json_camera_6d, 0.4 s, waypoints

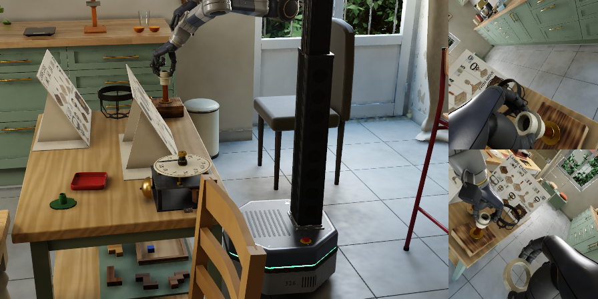R -169 -492 2583, -1 93 37, -89 16 -43, 53, tips 15 10 124, 24 78 125, 6 78 125, -10 43 56, -22 42 50. L -237 -306 2436, 0 93 36, 96 10 -26, 32, tips 15 -23 124, 24 -70 125, 6 -70 124, -9 -40 58, -21 -40 53. Base. Camera 1576, 1 -93 -36
{"right": {"position": [-0.169, -0.492, 2.583], "rotation": [0.459, 0.330, -0.825, -0.888, 0.160, -0.431], "gripper": 0.053, "thumb": [0.015, 0.010, 0.124], "index": [0.024, 0.078, 0.125], "middle": [0.006, 0.078, 0.125], "ring": [-0.010, 0.043, 0.056], "little": [-0.022, 0.042, 0.050]}, "left": {"position": [-0.237, -0.306, 2.436], "rotation": [0.279, -0.344, 0.896, 0.960, 0.103, -0.259], "gripper": 0.032, "thumb": [0.015, -0.023, 0.124], "index": [0.024, -0.070, 0.125], "middle": [0.006, -0.070, 0.124], "ring": [-0.009, -0.040, 0.058], "little": [-0.021, -0.040, 0.053]}, "base": [0.000, 0.000, 0.000]}

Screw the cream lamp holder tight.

{"right": {"position": [-0.170, -0.492, 2.583], "rotation": [0.459, 0.330, -0.825, -0.888, 0.161, -0.430], "gripper": 0.038, "thumb": [0.017, 0.034, 0.120], "index": [0.022, 0.067, 0.123], "middle": [0.006, 0.067, 0.121], "ring": [-0.011, 0.043, 0.056], "little": [-0.021, 0.041, 0.051]}, "left": {"position": [-0.237, -0.303, 2.436], "rotation": [0.685, -0.260, 0.681, 0.729, 0.245, -0.640], "gripper": 0.017, "thumb": [0.017, -0.048, 0.117], "index": [0.022, -0.059, 0.123], "middle": [0.006, -0.060, 0.121], "ring": [-0.010, -0.042, 0.056], "little": [-0.021, -0.041, 0.051]}, "base": [0.000, 0.000, 0.000]}
